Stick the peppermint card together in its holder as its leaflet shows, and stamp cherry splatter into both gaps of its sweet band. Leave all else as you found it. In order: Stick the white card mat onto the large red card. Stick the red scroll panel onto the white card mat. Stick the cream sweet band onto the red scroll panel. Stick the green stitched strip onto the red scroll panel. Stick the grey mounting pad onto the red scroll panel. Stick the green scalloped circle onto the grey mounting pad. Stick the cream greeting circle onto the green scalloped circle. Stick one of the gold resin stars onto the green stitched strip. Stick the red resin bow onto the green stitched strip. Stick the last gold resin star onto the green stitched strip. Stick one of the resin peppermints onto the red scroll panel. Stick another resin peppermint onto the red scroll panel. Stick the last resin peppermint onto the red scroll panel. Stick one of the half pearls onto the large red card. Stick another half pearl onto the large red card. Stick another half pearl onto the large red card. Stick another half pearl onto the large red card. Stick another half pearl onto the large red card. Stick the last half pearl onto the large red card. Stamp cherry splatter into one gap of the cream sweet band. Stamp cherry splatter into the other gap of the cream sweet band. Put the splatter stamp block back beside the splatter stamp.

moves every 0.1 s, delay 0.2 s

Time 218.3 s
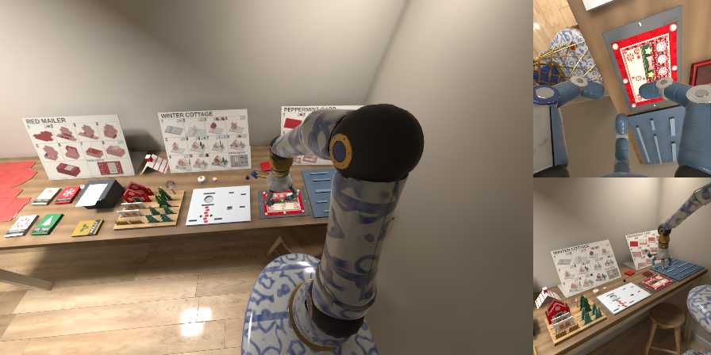C549 R510649350500600499567501574047t500468633i527515633m473515633e531535291 E495549

B505551499
B505553499
B505554499
B506554499
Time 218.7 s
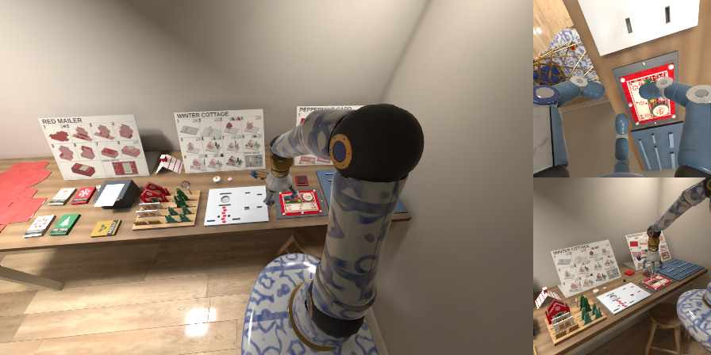C549 R510649350500600499567501574047t500468633i527515633m473515633e531535291 E495549

B506554499
B505552499
B504548499
B504545500
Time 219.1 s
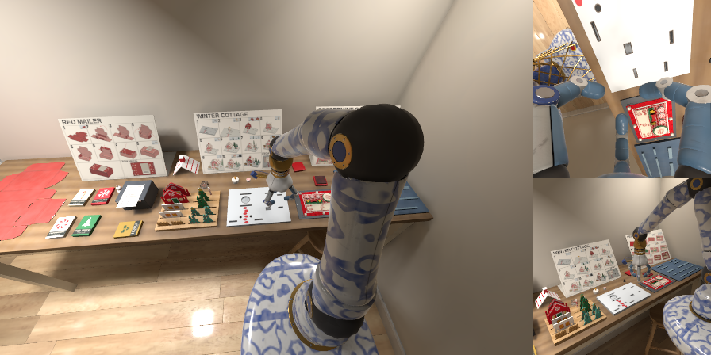C549 R510649350500600499567500574047t500468633i527515633m473515633e531535291 E495549

B504540500
B504534499
B503528499
B502521500
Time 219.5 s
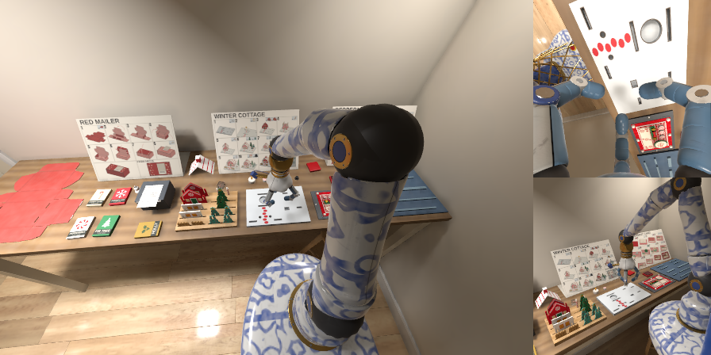C549 R510649350500600499567500574047t500468633i527515633m473515633e532535291 E495549

B501514500
hold
hold
hold
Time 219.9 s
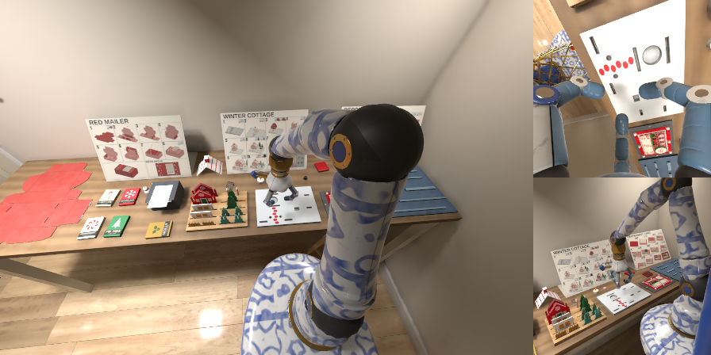C549 R510649350500600499567500574047t500468633i527515633m473515633e531535291 E495549

hold
R492500507
R484500516
R475500527
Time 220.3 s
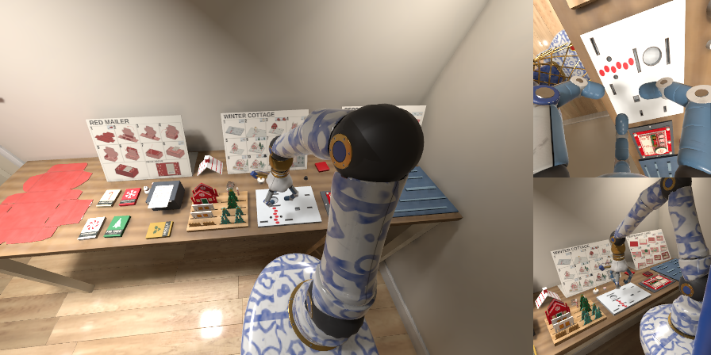C549 R510649350500600499567500574047t500468633i527515633m473515633e531535291 E495549

R468500534
R463500537
R461500539
R460501538
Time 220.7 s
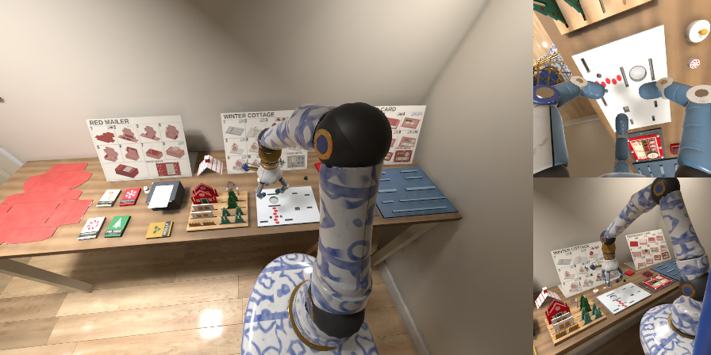C549 R500649360501600498567501574047t500468633i527515633m473515633e528540301 E495549

R459502536
R456504532
R452506528
R450510524
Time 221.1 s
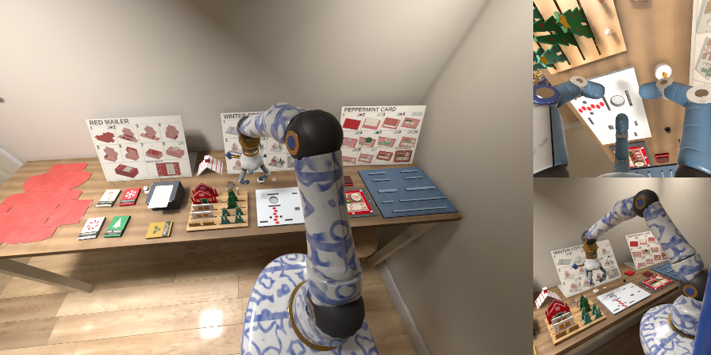C549 R483649377501600498567501574047t500468633i527515633m473515633e519551315 E495549

R452515519
R461526514
R472534509
R484532505
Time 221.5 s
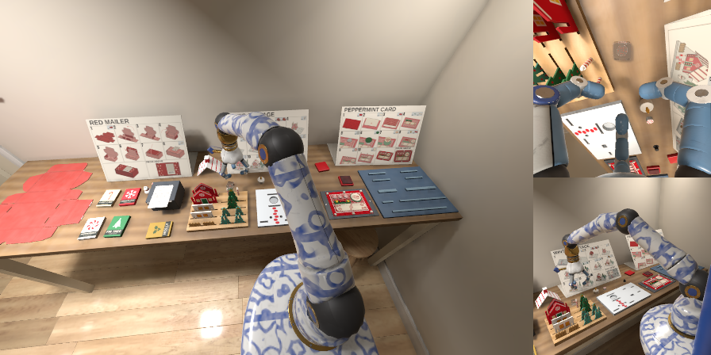C549 R462654387501600498567501574047t500468633i527515633m473515633e506567325 E495549

R493524502
R498513500
hold
R500500500
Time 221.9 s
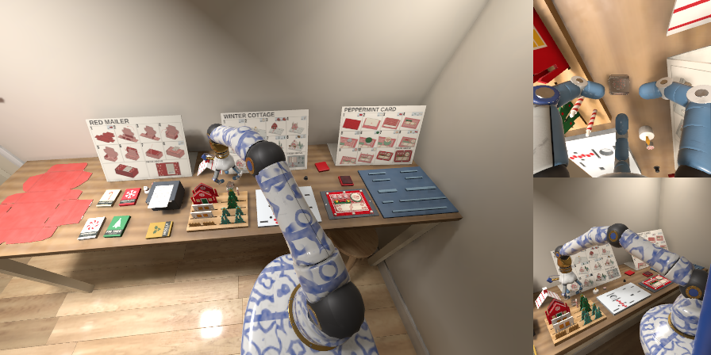C549 R454667390501600499567501574047t500468633i527516633m473515633e499578329 E495549

hold
hold
R501502498
R501505497
R500506497
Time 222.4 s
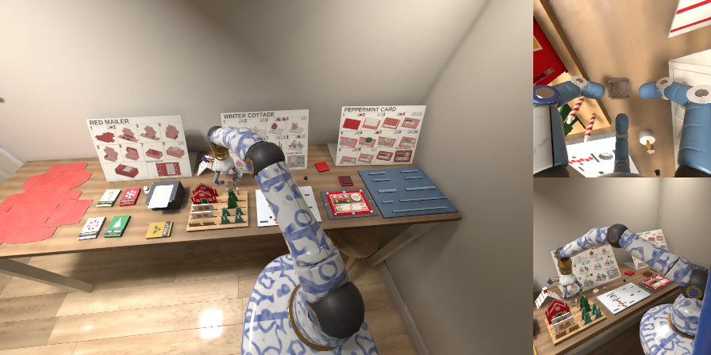C549 R453668390500600499567500574047t500468633i527516633m473515633e499578329 E495549

R500508497500499501500
R501512498
R501516499500500500500
R500515500
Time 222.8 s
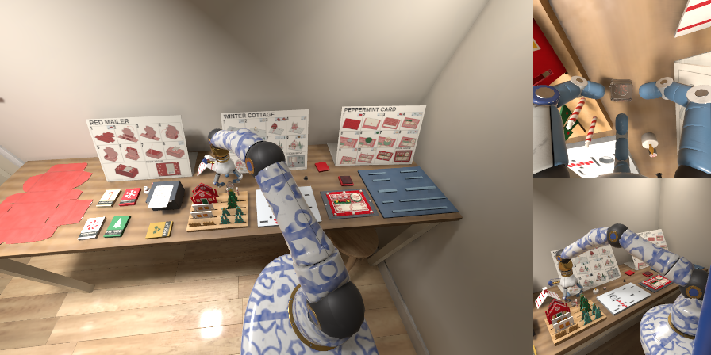C549 R454671388500600499567501574047t500468633i527516633m473515633e499578329 E495549

R499510500t500502500i497499500m503499500
R500506500t500508500i493496500m508496500
R500503500t500511500i491495500m507496500
Rt500506500i496497500
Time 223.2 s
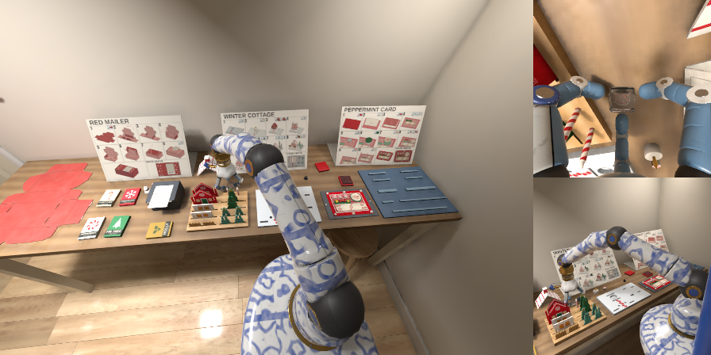C549 R454677388500600499567501574046t500469633i526515633m474515633e498581330 E495549

Rt500500499i498499498m502499498
Rt500502497i494496495m507496495
Rt500506496i490494493m511494493
R500499500t500508496i489494494m511494494
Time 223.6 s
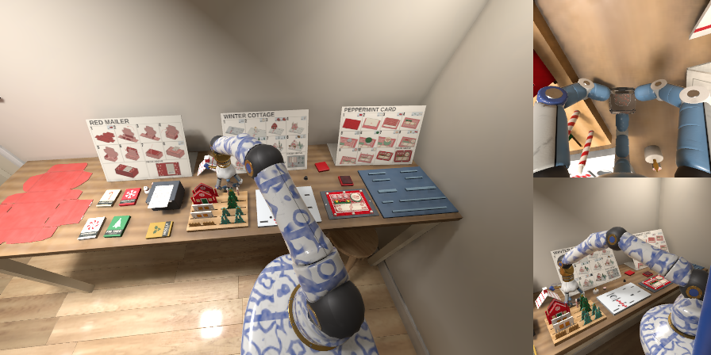C549 R454678388500600499567501574035t500475633i522513633m478513633e498581330 E495549

R500493500
R500485500
R500474499
R503464500500501500500e508483495
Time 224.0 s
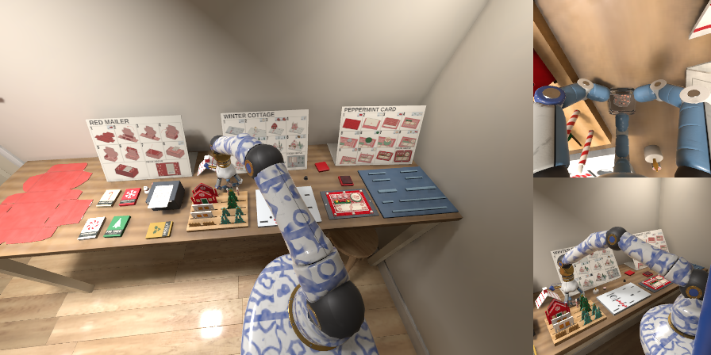C549 R454677388500600499567501574033t500475632i521512632m479512632e499581330 E495549

R513457500500504500500
R526459502499508500500
R540472502499511500500
R551488503499513500500
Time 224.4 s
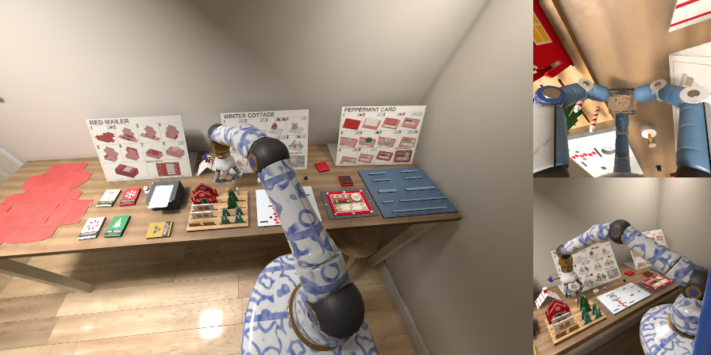C549 R456662388500600500569501573033t500475632i521512632m479512632e502572327 E495549

R556496503500513499500
R556499503500513499500
R556500503499514500500
R556500504499514500500
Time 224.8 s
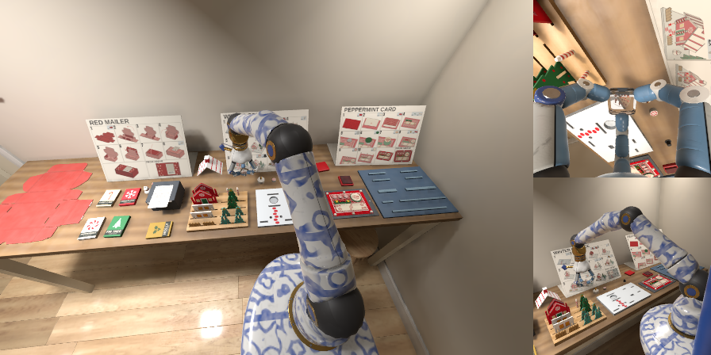C549 R476655389499600499581501559033t500475632i521512632m479512632e513562324 E495549

R556499503500513499500
R556500502500513499500
R556500503499514499500e525496499
R556500503499513499500
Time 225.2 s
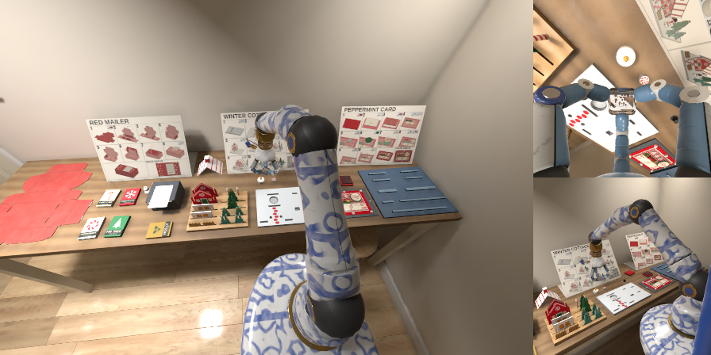C549 R501655391499600499591501541033t500475632i521512632m479512632e523556322 E495549

R556500503500513500500
R555500503500513500500
R555502503500513499500
R555504503500514499500
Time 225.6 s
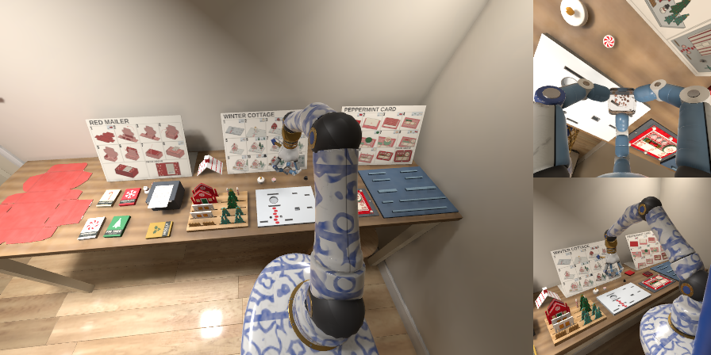C549 R525655392499600499598501522033t500475632i521512632m479512632e534555321 E495549

R556505503500514499500
R556506503500513499500
R555506503500513500500
R555505502500513500500
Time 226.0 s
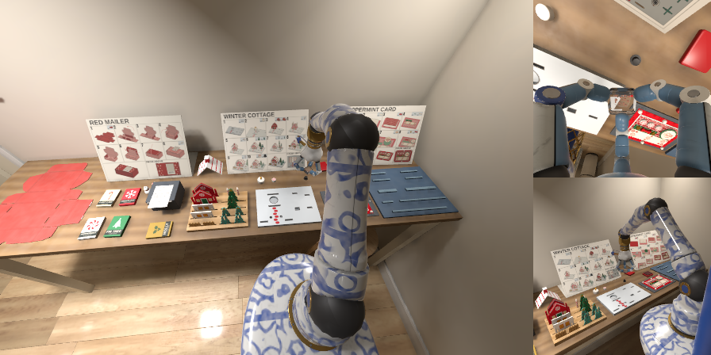C549 R549656394500600499600500501033t500475632i521512632m479512632e543557322 E495549

R556506503500513499500
R555506503500513499500
R553506503501514499500
R549505502501513499500
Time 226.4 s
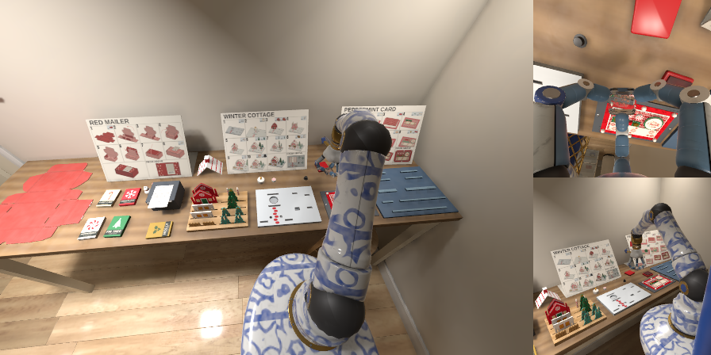C549 R574659395499600498598500481033t500475632i521512632m479512632e552563325 E495549

R538504501500512499500
R526503501500510500500
R513501501
R504500500
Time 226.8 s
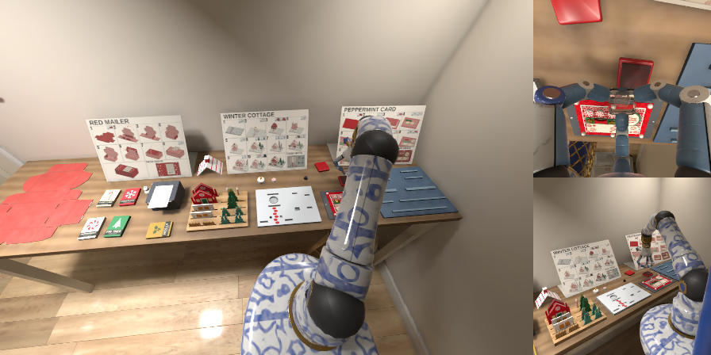C549 R594661396500600498593500462033t500475632i521512632m479512632e561571328 E495549

hold
hold
R501511501
R502522501t500508496i490493495m509494496
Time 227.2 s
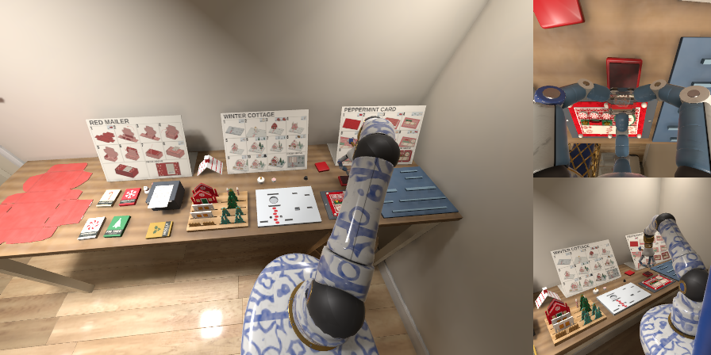C549 R598662396499600499591500458033t500475632i521512632m479512632e563573329 E495549

R502527500
R501524500e505510503
R500516500e504506501
R500508500
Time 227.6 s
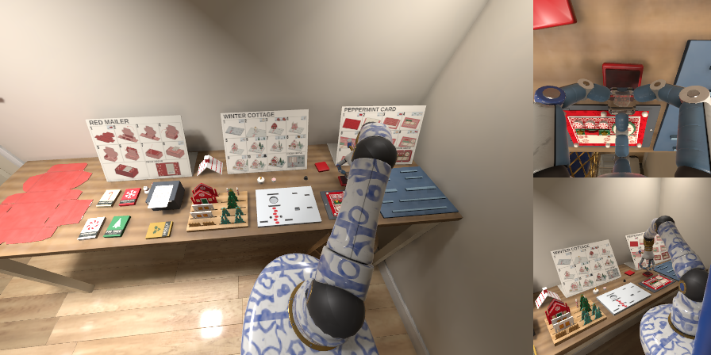C549 R599670396500600498591500458033t500475632i521512632m479512632e564576330 E495549

R500504499
R500505499
R500505499500501500500
hold
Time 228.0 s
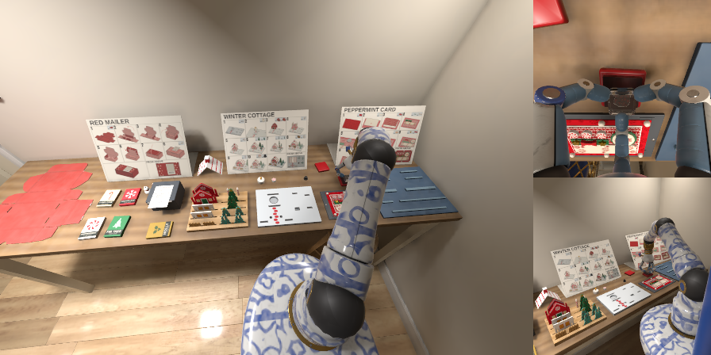C549 R599674397500600499591500458033t500475632i521512632m479512632e566579331 E495549

hold
R500499499
R500493499
R499486497
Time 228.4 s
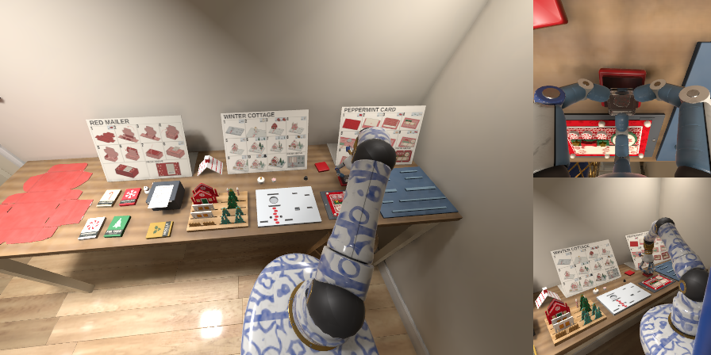C549 R599674397500600499590500457033t500475632i521512632m479512632e565578331 E495549

R497483492
R494486479
R492490467
R489494459
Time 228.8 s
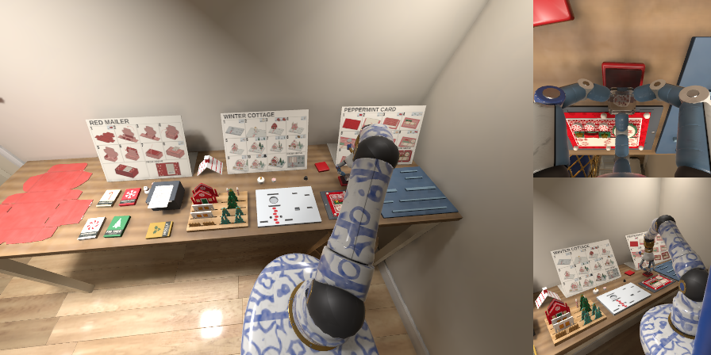C549 R598669395500600499590500457033t500475632i521512632m479512632e564574329 E495549

R488498456
R488499454
R488500454
R489502457
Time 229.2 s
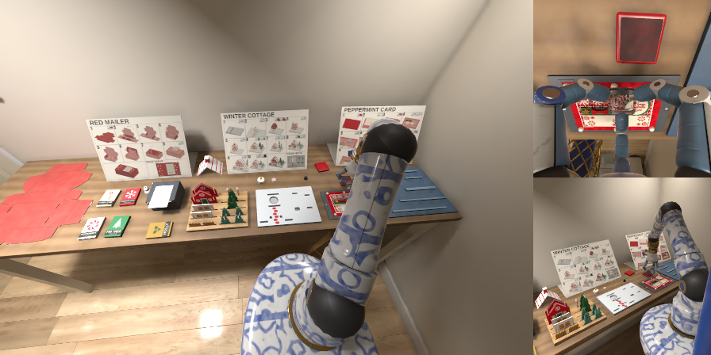C549 R593667378500600500590500457033t500475632i521512632m479512632e561559319 E495549

R490505463499501500500
R493509475
R496511486
R498508494
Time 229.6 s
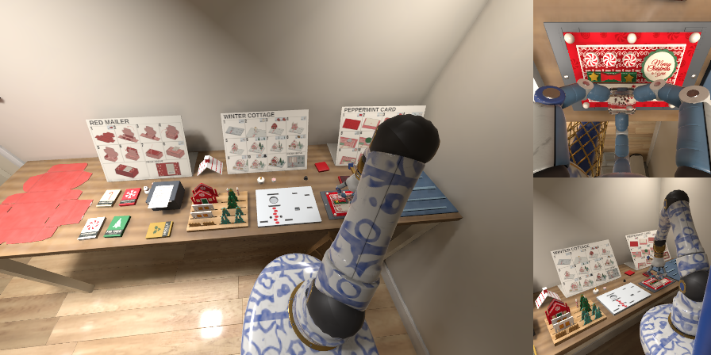C549 R589668360500600500590500457033t500475632i521512632m479512632e557549310 E495549

hold
R500500500
hold
hold
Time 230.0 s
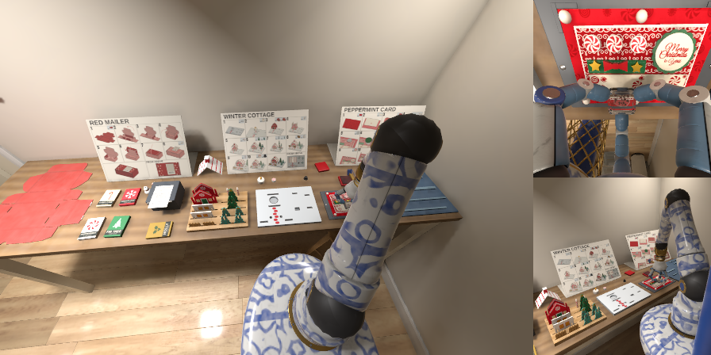C549 R587671356500600499590500457033t500475632i521512632m479512632e558549310 E495549

R498503502
R497506503
R498508503
R499507501501500500500
R499506500
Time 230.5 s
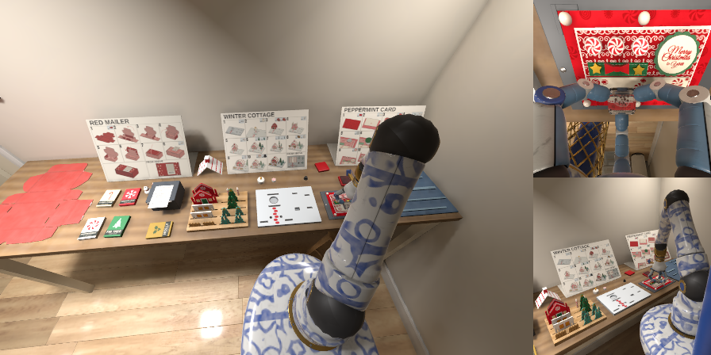C549 R587673357500600499590499457033t500475632i521512632m479512632e558550311 E495549

R500505500
R500505500
R500505500
R500505500
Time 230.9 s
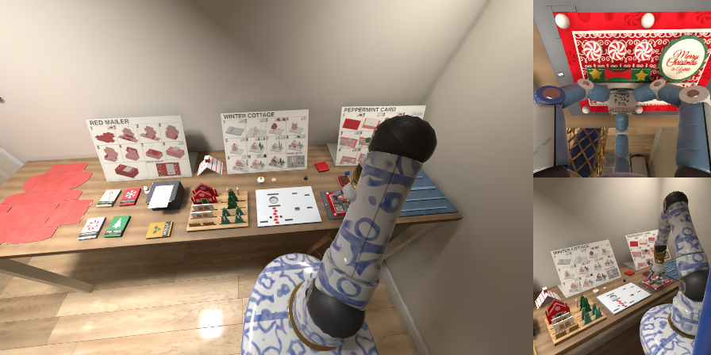C549 R587675357500600500590500457033t500475632i521512632m479512632e558551312 E495549

hold
hold
R500499500e503500497
R500492500
